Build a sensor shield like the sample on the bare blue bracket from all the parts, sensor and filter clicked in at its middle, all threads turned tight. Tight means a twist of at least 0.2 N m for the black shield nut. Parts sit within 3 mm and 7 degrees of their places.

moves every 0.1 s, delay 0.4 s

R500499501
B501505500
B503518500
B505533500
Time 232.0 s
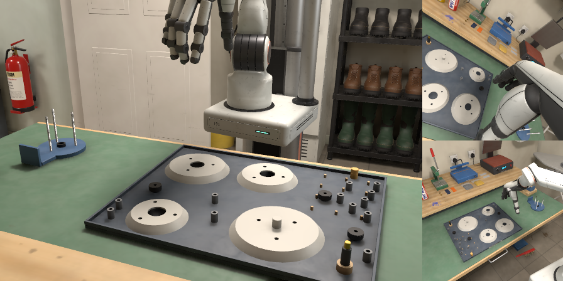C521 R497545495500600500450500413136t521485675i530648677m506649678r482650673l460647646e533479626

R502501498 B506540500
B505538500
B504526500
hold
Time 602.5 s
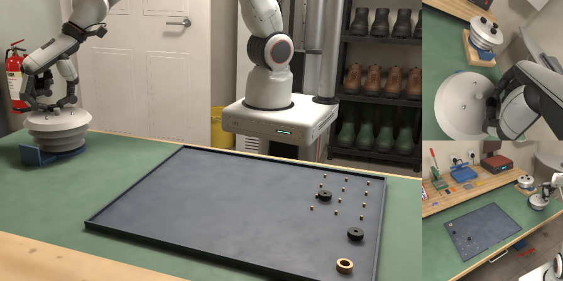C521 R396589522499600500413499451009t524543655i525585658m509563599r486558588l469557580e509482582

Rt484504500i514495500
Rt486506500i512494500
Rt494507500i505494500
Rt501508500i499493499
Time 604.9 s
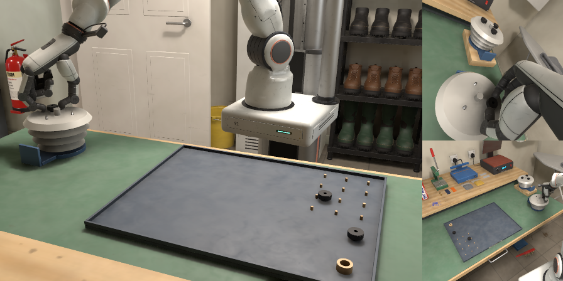C521 R396589522499600500413499451015t526539654i525589657m509563599r486558588l469557580e509482582

Rt500502500i499502499m499499506r499500503l501498504
Rt499503500i500497499r499499504l501498504
Rt499506500i500495500
Rr500499502l500500501
Rt500499500i500495500
Rt500499499i500499499
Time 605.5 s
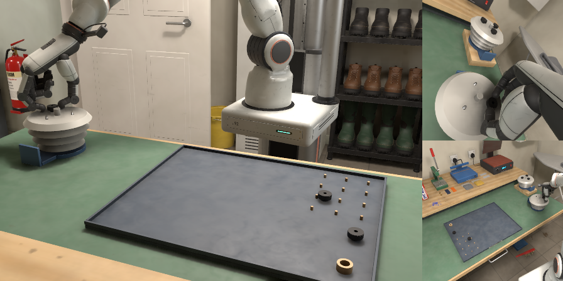C521 R396589522499600500413499451014t525541654i525591657m509561604r486558591l470556583e509482582

Rt501502499i501497498m500501499r500500499l500500499
Rt501505498i501496497m501500495r500500496l501501496
hold
Rt500505499i500496499m500500495r500500496l502501496
Rm500500495r500500496l501501496
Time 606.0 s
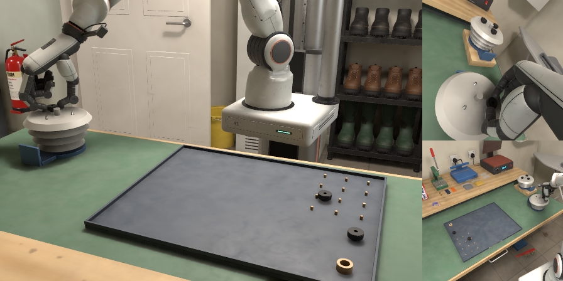C521 R396589522499600500413499451011t524542654i525587657m509561605r486557594l469555585e509482582

Rr500501496
Rm500500496r500501496l500500497
Ri501496498m500500496r500501496l500501497
hold
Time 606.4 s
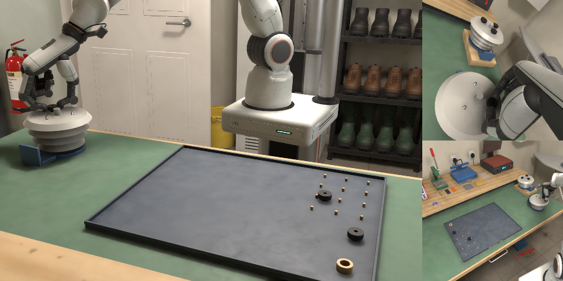C521 R396589522499600500413499451009t524543654i525586657m509562598r486557588l470557579e509482582

Rm500501496r500501496l500501497
hold
Rr499501497l500501498
Rm500502498r499502498l500501498
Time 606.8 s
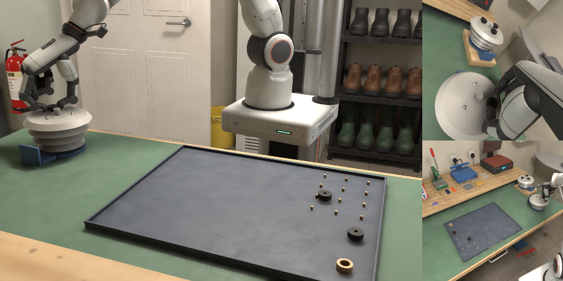C521 R396589522499600500413499451009t524543655i525586657m509562593r486558583l470558575e509482582

hold
hold
Rt500503499i500497499m500499502r500499501l500500501
Rt500496500i500504500m500499504r500499503l500499503
Rt499495500i501505500m500499505r500499504
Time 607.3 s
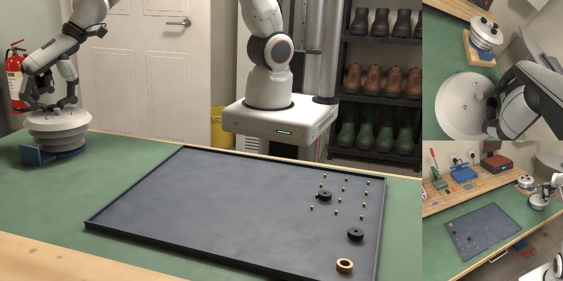C521 R396589522499600500413499451011t524543655i525586657m509564589r486560579l469559572e509482582

Rt495497500i506503500r500499504l501499503
Rt489501500i511499500m500500503r500499503l501499503
Rt485505500i513495500m500500503r500499503
Rt488507500i510494500l501500502
Rt495507500i504494500m500500502
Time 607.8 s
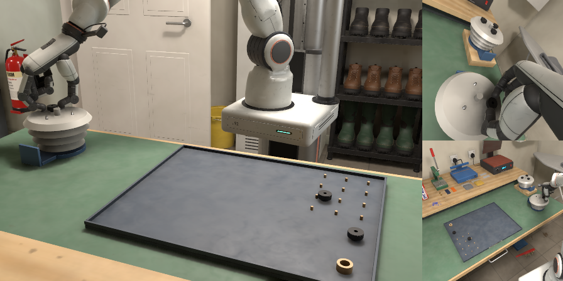C521 R396589522499600500413499451016t523539655i527590657m509563594r486558583l468558575e509482582

Rt502507499i499493498r500500501
Rt505508499i495492498m500500501r500500501l500500501
Rt506505499m500500501
Ri496496498r500500501
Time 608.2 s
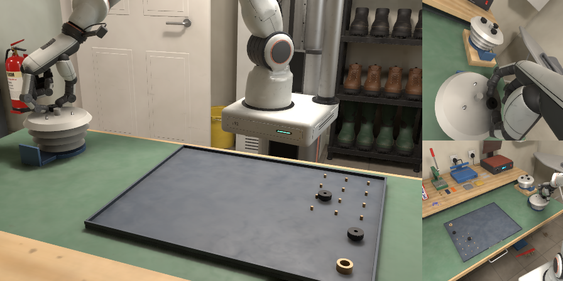C521 R396589522499600500413499451006t508546655i541584657m509563597r486557586l469558578e509482582

Rt506502499i496497498m500500501l501500501
Rt507502499i495497498r500500501
Rt508502498i494498497m500500501
Rt509502498i494498498
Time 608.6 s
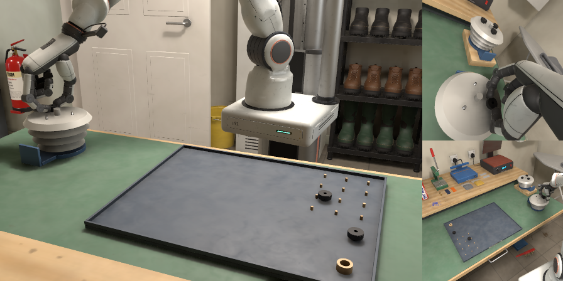C521 R396589522499600500413499451001t511549655i538581657m509563598r486558587l469558579e509482582

Rt510503498i494497498
Rt510503498i495496498
Rt508504498i496496498
Rt503498500i497501500
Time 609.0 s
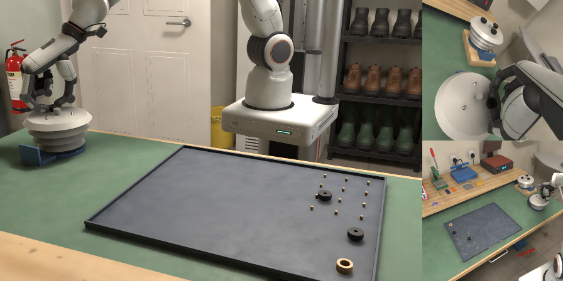C521 R396589522499600500413499451006t516546655i532584657m509563599r486558588l470558580e509482582

Rt501496500i499504500
Rt501495500i500505500
Rt497496500i503504500
Rt491500500i509500500
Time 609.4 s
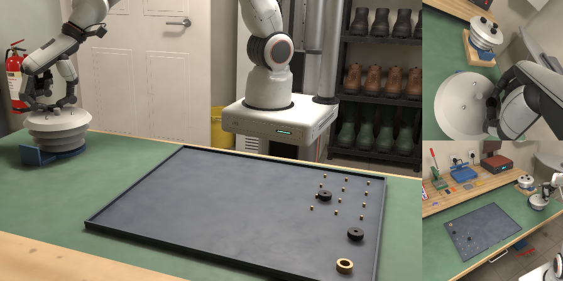C521 R396589522499600500413499451009t523544655i525585657m509563599r486558588l470558580e509482582

Rt486504500i513496500
Rt487506500i513494500
Rt493506499i507494499r500500501
Rt499507499i500494499
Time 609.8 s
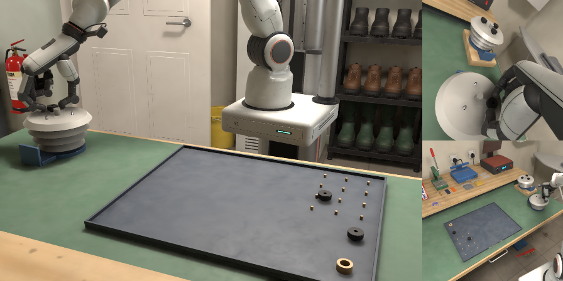C521 R396589522499600500413499451016t520539655i529590657m509563599r486558588l470558580e509482582

Rt504508499i496492498
Rt505508499i495493498
Rt505504499i496495498
Rt506503499i496497498
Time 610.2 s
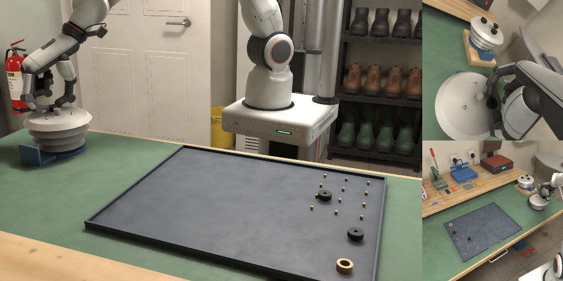C521 R396589522499600500413499451005t508546654i541583656m509563599r486558589l470558580e509482582

Rt507502499i495497498
Rt508502499i495498498
Rt509502498i494497497
Rt509502498i494497497
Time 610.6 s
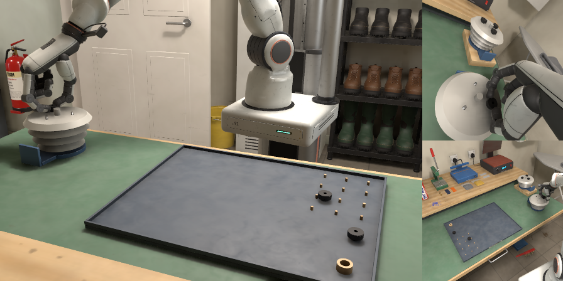C521 R396589522499600500413499451002t511549654i538581657m509563599r486558589l470558580e509482582

Rt509503498i494496498
Rt507504498i495496498
Rt506504498
Rt502497500i498503500
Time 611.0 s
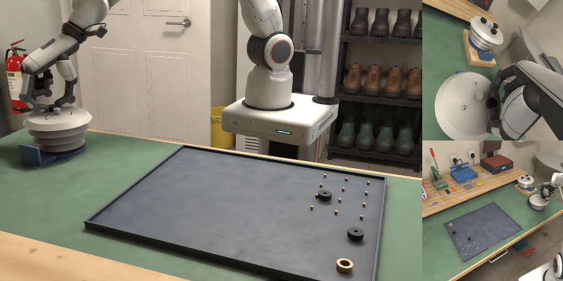C521 R396589522499600500413499451007t518545655i531584657m509563599r486558589l470558580e509482582

Rt501494500i500506500
Rt499495500i502505500
Rt493498500i506502500
Rt488502500i511498500
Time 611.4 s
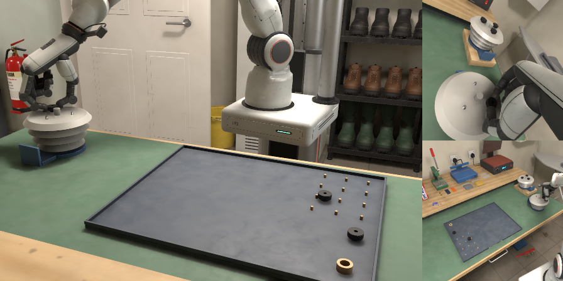C521 R396589522499600500413499451009t524544655i526585657m509563599r486558589l470558580e509482582

Rt485505500i513495500
Rt490506500i510494500
Rt497507500i503493499
Rt503508499i497493498
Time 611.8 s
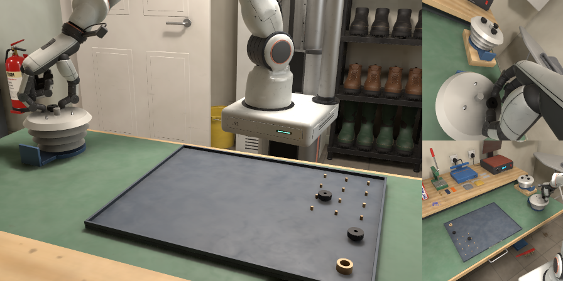C521 R396589522499600500413499451015t517540655i532590657m509563599r486558589l470558580e509482582

Rt505508499i495492498
Rt505505499i496495499
Rt505503499
Rt506502499i496497498
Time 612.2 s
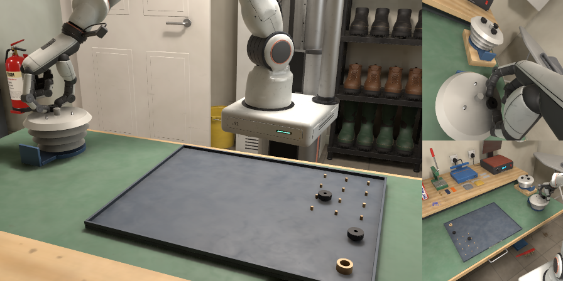C521 R396589522499600500413499451003t509548654i540581656m509563599r486558589l470558580e509482582

Rt507501499i495498498
Rt508501499i494498498
Rt509502498i494498498
Rt509503498i494497498
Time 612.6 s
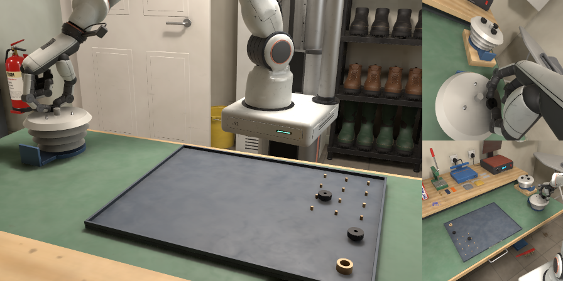C521 R396589522499600500413499451002t512549655i537581657m509563599r486558589l470558580e509482582

Rt508504498i494497498
Rt507504498
Rt503498500i497502500
Rt502495500i499505500
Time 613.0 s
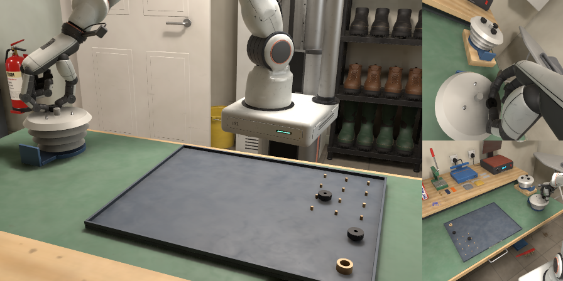C521 R396589522499600500413499451007t519545655i530584657m509563599r486558589l470558580e509482582

Rt500495500i500506500
Rt496497500i504504500
Rt490500500i510500500
Rt486504500i514495500
